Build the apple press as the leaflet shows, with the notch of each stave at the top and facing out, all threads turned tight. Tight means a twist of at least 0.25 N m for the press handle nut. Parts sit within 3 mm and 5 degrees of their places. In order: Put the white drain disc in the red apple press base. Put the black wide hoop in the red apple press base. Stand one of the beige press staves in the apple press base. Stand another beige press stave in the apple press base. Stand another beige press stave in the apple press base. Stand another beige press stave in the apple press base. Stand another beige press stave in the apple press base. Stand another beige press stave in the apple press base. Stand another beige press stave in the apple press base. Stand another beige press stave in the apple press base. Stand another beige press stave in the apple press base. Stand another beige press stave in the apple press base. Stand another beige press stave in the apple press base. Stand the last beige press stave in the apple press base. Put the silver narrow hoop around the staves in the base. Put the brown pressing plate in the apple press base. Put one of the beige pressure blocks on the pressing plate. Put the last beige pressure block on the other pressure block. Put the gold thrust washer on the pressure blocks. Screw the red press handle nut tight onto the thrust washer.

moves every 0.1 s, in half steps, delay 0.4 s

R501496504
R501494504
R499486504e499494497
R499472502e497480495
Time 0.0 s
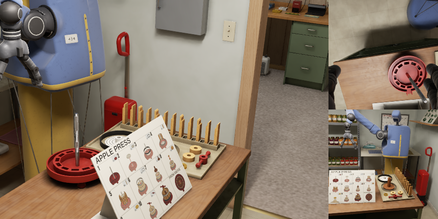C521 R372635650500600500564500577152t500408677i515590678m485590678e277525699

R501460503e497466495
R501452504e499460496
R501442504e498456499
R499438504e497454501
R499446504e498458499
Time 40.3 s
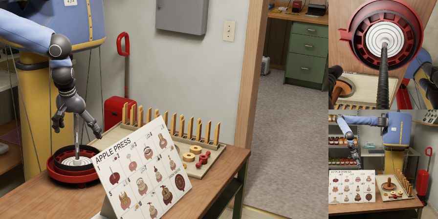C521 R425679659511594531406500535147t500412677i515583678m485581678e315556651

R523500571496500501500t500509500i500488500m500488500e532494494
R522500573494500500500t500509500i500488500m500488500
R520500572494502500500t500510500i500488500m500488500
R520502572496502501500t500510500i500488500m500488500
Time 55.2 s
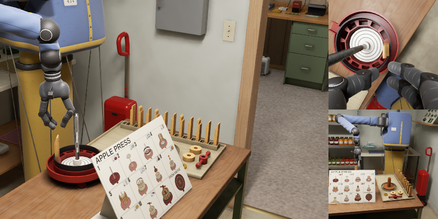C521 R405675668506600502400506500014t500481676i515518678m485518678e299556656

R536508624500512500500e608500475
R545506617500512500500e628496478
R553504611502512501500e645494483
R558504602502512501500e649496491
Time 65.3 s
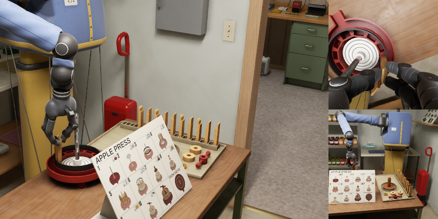C521 R411680643490599512419499442003t500487676i515513678m485512678e323546650

hold
R495504509498500493500
R491510514496500488500e450530511
R489514513498500487500e447540512
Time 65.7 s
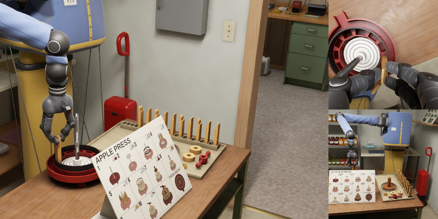C521 R410681645497600505419500442003t500487676i515513678m485512678e315550651

R496514507502500488500e465534509
R499514504
R501510503501500496500
hold
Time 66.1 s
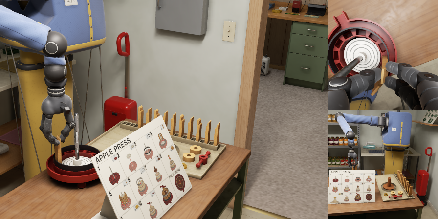C521 R409682646500600504419502442003t500487676i515513678m485513678e310552652

hold
R499498504
hold
Rt500508497i500492497m500493498
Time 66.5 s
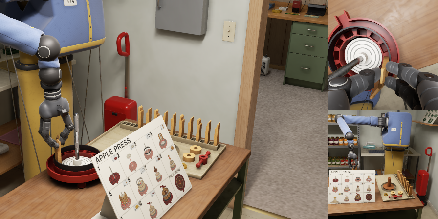C521 R409686647505600505419507442004t500487676i515513678m485513678e306556653

Rt500503499i500497499m500498499
Rt500499500i500501500m500501500
Rt500498500i500502500m500502500
Rt500497500i500504500m500504500
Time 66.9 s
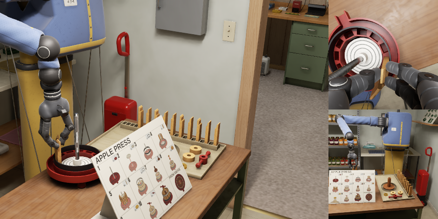C521 R409686647505600505419507442004t500487676i515513678m485513678e305556653

Rt500497500
Rt500497500i500502500m500503500
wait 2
Rt500499500
R499492504
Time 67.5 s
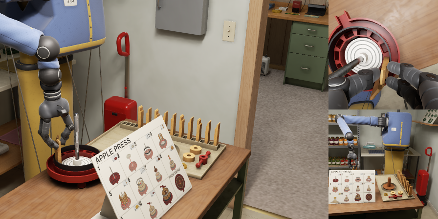C521 R409686647506600505419508442011t500483677i515517678m485516678e305557653

R499466504
R501432504
R503402509
R505388516500502500500e487470508
R509384530499508502500
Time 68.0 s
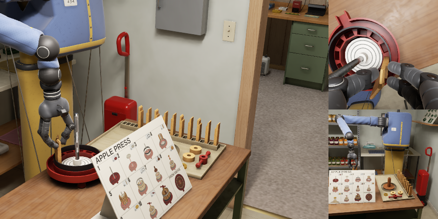C521 R409685647506600505419508442014t500481677i515517678m485518678e305556653

R516390552501516503500
R524416580501520503500
R533446602501524503500
R537484616499526504500e549478485
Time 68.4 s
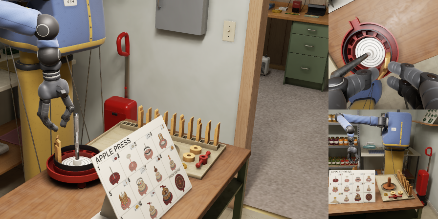C521 R409665649507600504418508443014t500481677i515518678m485518678e300552655

R539512621501528504500e570482481
R542528620501530503500e580490481
R547532617501530503500e594496479
R550532614501530503500e604494480
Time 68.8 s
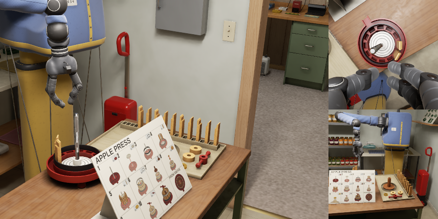C521 R415650665506600503410507456014t500481677i515518678m485518678e303547655

R557532612502530501500e619498485
R560532611502532501500e630502491
R563530608502532501500e637506495
R567532603501532503500e645510502
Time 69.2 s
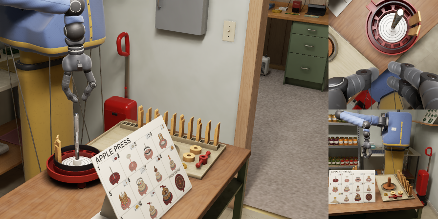C521 R423656689504600501403504476014t500481677i515518678m485518678e321543651

R569532601501532503500e647514509
R572532600500530500500e645520519
R574530599500530500500e641524526
R574532599502528501500e640528537
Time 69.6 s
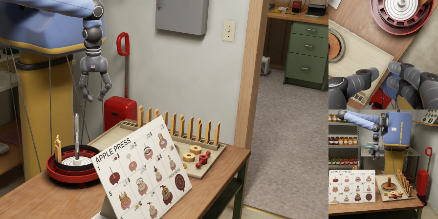C521 R436663711503600500400503499014t500481677i515518678m485518678e350542648

R575530597502528501500e633530543
R576530595502526501500e624532546
R576532595500522500500e621536554
R576532595500518500500e614540557
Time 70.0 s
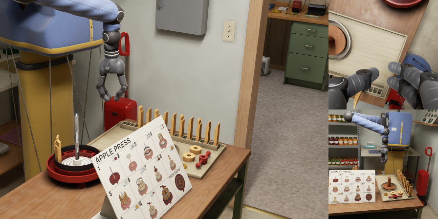C521 R449670728501600499402501518014t500481677i515518678m485518678e384545653

R572532594500512500500e606540561
R557538574e580540550
R538544551e552538534
R517530525
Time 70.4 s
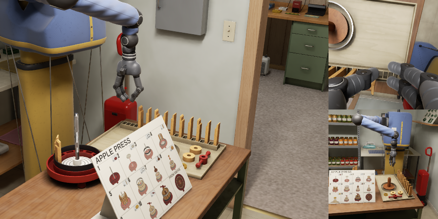C521 R467678750500600499407500537014t500481677i515518678m485518678e414551664

R503510509
hold
hold
R501512503501502498500
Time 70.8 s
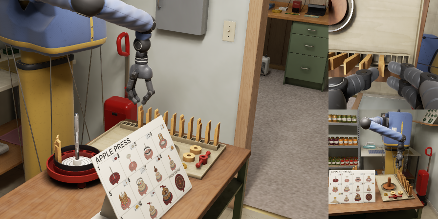C521 R478685763499600499409499541014t500481677i515518678m485518678e433558676

R501526503
R499532504
R499526504
R497516501
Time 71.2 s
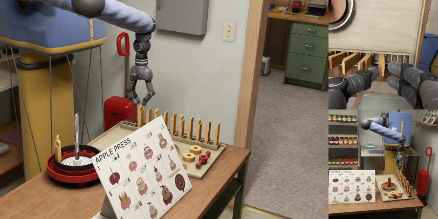C521 R478687764500600500409500541014t500481677i515518678m485518678e434560677

R499508502
hold
hold
hold
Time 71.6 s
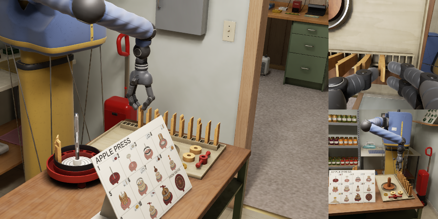C521 R478693764500600500409500542014t500481677i515518678m485518678e434565677

Rt500505500i500496500m500495500
hold
Rt500505500i500496500m500495500
Rt500505500i500496500m500495500
Rt500501500i500495500m500499500
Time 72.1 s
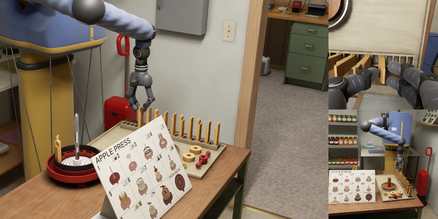C521 R478694764500600500409500542014t500481677i515517678m485518678e434566677

Rt500503498i500498499m500498499
Rt500508496i500496497m500495497
Rt500512494i500493496m500491496
Rt500512495
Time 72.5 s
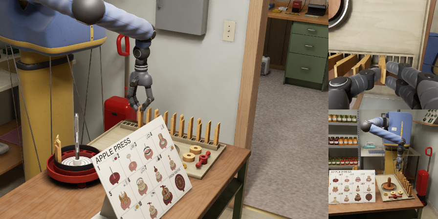C521 R478694764500600500409500542005t500486677i515514678m485513679e434565677

hold
R499480504
R499450504
R492426493503510499500
